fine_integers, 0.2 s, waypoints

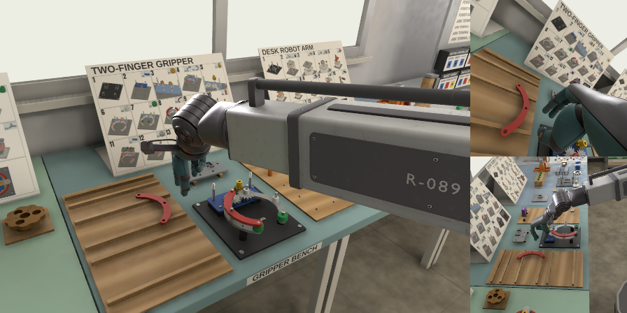R 697 161 79, 1 0 -100, 97 -26 1, 26, tips 15 27 122, 24 68 123, 6 68 123, -8 32 78, -18 32 71. Base. Camera 83 401 510, 75 -45 -48, -49 -87 5
69677,16137,7945,24902,19131,134,2558,1476,2744,12162,2376,6781,12291,591,6824,12252,-830,3168,7829,-1820,3210,7056,0,0,0

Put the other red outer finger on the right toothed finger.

71991,17851,7248,28382,13420,79,2503,1487,2734,12164,2374,6786,12290,590,6830,12249,-832,3077,7727,-1777,3196,7044,11,-13,0
